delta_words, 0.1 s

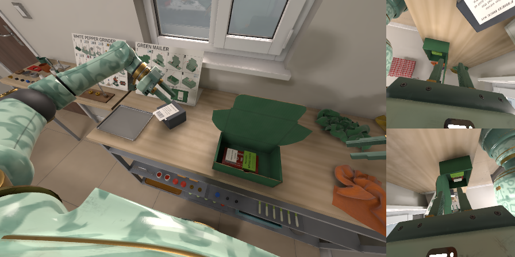R 475 348 196, -68 69 26, -32 4 -95, 31. L -93 351 439, 69 69 -20, 31 -3 95, 34. Base. Head 17 52. Camera 564, 0 78 62, 100 0 0

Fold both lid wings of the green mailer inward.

R right 0 tipaway 0 L right 0 tipaway 0 close 3 E499500
